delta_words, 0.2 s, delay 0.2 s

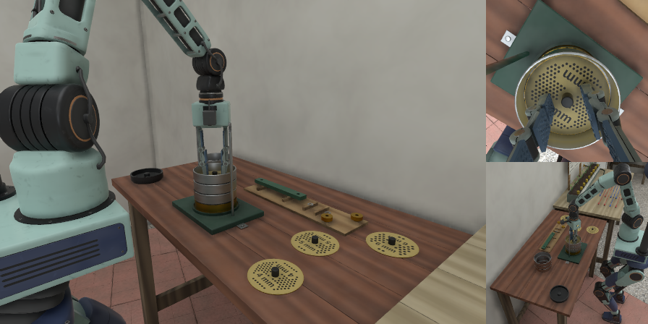R -84 245 805, 0 100 0, 100 0 -4, 38. Base. Camera 373, -1 27 96, 100 2 0

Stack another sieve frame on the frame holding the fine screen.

R up 4 open 8 B500500500
